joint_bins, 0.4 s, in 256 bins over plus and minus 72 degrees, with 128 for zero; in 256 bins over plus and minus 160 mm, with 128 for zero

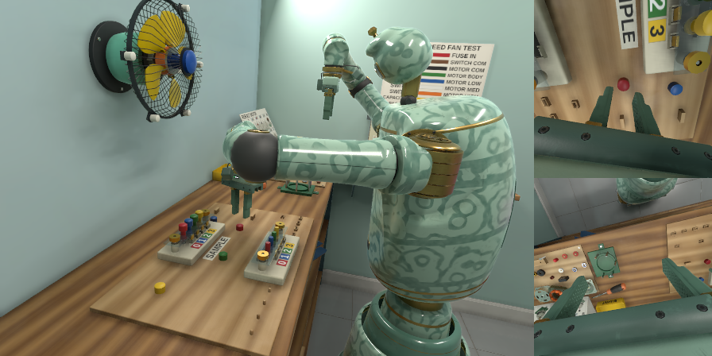R joints 148 60 -86 125 -101 141 -162, 333 -251 322, 0 0 -100, 0 100 0, 110. L joints 106 25 -95 97 123 -103 -6, 518 82 65, 0 0 -100, 94 -35 0, 30. Torso joints 211. Base. Camera 250 872 426, 23 -93 -30, -96 -26 6

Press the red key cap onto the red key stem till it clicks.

128 128 128 128 128 128 128 255 127 128 128 128 127 129 128 69 128 128 128 128
